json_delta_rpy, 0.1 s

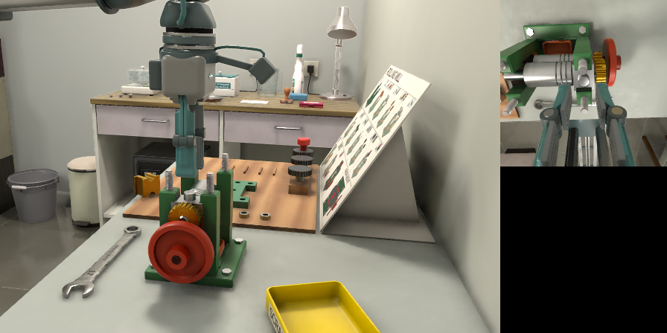R 778 -3 171, 0 0 -100, 0 -100 0, 27. Base. Camera 931 -569 336, -13 95 -28, 99 14 3

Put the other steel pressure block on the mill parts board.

{"arm": {"position": {"x": -1.0, "y": 0.1, "z": -7.1}}}
